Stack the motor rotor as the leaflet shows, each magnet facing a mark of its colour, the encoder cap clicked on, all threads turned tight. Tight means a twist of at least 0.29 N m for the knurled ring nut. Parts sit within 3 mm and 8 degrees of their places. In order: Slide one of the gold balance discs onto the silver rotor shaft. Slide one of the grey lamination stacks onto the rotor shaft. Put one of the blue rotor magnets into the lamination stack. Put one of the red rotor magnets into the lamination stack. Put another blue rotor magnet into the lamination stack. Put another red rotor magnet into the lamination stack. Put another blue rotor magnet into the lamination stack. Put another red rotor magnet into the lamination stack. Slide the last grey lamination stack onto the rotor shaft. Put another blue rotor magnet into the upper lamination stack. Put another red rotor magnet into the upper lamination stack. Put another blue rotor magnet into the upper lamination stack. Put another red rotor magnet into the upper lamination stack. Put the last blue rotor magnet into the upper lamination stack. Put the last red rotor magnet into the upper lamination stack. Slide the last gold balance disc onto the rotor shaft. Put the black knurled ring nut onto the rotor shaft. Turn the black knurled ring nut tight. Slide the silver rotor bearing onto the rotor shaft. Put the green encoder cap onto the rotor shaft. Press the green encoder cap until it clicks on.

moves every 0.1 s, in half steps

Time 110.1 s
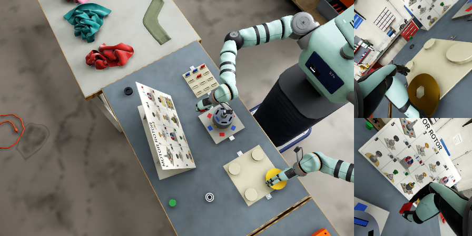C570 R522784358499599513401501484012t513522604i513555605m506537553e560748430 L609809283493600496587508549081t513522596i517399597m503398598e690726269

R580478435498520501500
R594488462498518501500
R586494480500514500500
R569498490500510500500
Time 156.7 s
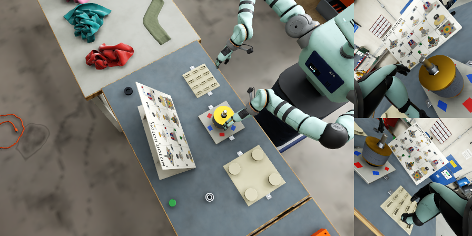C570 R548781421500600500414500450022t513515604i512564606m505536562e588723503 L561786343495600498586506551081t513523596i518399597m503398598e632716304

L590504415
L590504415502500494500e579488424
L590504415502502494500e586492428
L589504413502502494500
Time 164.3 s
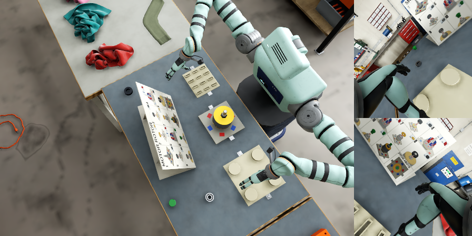C570 R488798418500600500413501451081t513480598i518598600m503598601e533743499 L574788279500600500587500550081t513523596i518399597m503398598e667736275

R384514478t500503502i500485506m500488505
R378514475t500504502i500486503m500489502
R377512472t500506503i500492501m500490501
R377512472t500508504i500495500m500495500
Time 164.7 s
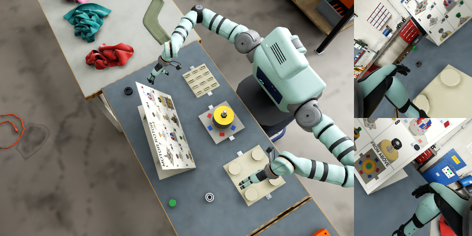C570 R461801412502600500413502451081t513485601i518580605m503583605e518767488 L573788279500600500587500550081t513523596i518399597m503398598e667736275

R376512474t500510503i500497500m500495500
R376512476t500512502
R378510476t500511501
R392510478t500503501i500497500
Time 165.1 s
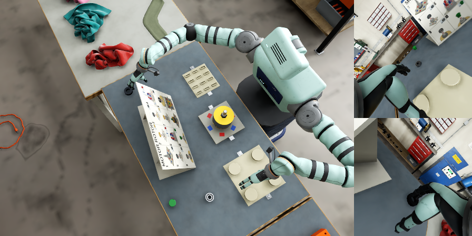C570 R434805406502600500413502450067t513499605i518578605m504578605e508775466 L573788279500600500587500550081t513523596i518399597m503398598e667736275

R416514483t500498499i500500499
R443518488t500500499i500501500
R470522496t500505500i500498500m500498500
R487518501t499500500i500501500m500499500
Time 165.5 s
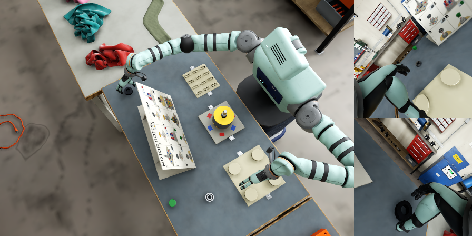C570 R420810403502600500413501450065t513500605i518577605m504578605e504775450 L574789278500600500587500550081t513523596i518399597m503398598e667736275

R497508503t500501500i500499500
Ri500502500
R502496501499500502500i500501500
hold
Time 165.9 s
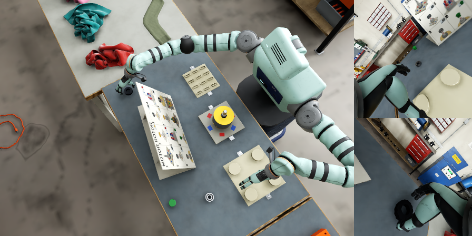C570 R420811403500600500413500451064t513501605i518577605m504577605e504775449 L574788279500600500587500550081t513523596i518399597m503398598e667736275

R502500501
R504512501
R503518503
R503516503
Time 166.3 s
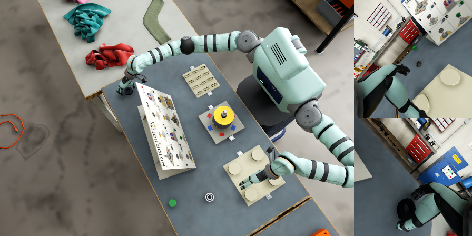C570 R420815403500600500413500451064t513501605i518577605m504577605e504777449 L574789279500600500587500550081t513523596i518399597m503398598e667736275

R504512501t500504500i500494500m500495500
hold
Rt500504500i500494500m500495500
Rt500504500i500494500m500495500
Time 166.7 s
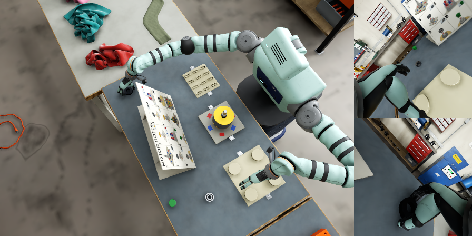C570 R420816403500600500413500451054t513505605i518571605m504572605e504778449 L574788279500600500587500550081t513523596i518399597m503398598e667736275

Rt500504500i500495500m500495500
Rt500504500i500495500m500495500
Rt500504500i500495500m500495500
Rt500504500i500495500m500495500
